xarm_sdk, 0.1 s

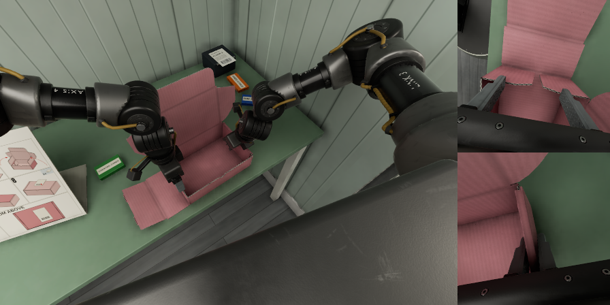R 532 -197 38, 43 12 -89, 26 -96 0, 14. L 445 33 89, 0 -1 -100, 97 25 0, 89. Base. Head -20 58. Camera 113 -24 685, 50 -18 -85, -35 -94 0
right.set_servo_cartesian([532.4, -197.1, 37.5, -179.9, -26.8, 15.2])
right.set_gripper_position(107)
left.set_servo_cartesian([444.8, 33.1, 88.6, -179.8, 0.3, 104.3])
left.set_gripper_position(686)
base.move(0.0, 0.0, 0.0)
head.move(-20.3, 57.9)

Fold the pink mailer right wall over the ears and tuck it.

right.set_servo_cartesian([533.4, -197.6, 36.3, -179.9, -27.0, 15.2])
right.set_gripper_position(106)
left.set_servo_cartesian([444.2, 33.7, 77.3, -180.0, 0.1, 104.3])
left.set_gripper_position(693)
head.move(-20.2, 57.9)
